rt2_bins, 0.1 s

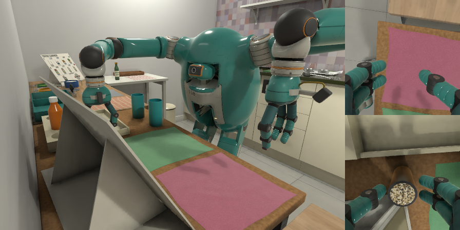R 600 -118 870, 0 0 -100, -95 30 0, 45, tips 0 -32 146, 12 31 146, -12 31 147. L 469 395 939, 0 -1 -100, 98 -20 0, 45, tips 0 31 145, 12 -30 147, -12 -30 147. Base. Camera 947 482 1138, -74 -60 -32, -63 78 1

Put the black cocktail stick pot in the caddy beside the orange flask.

0 128 128 127 128 128 128 181 128 129 128 128 127 128 128 127 128 128 128 128 128 128 128 164 128 128 128 128 128 128 128 128 128 128 128 128
